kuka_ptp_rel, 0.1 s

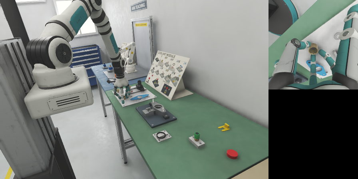R joints -50 52 104 0 23 49, 381 388 22, 0 0 -100, 100 3 0, 35, tips 0 -25 147, 112 -36 130, 16 21 146, -15 20 147, -112 -36 130. Torso joints 831. Base. Camera 161 -628 515, 27 88 -40, 94 -33 -11

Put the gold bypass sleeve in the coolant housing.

GRIP(26.5)
SET_thumb({thumb_x 0.0, thumb_y 1.4, thumb_z 0.0})
SET_middle({middle_x -1.1, middle_y -1.8, middle_z 0.0})
SET_ring({ring_x 0.7, ring_y -1.0, ring_z 0.0})
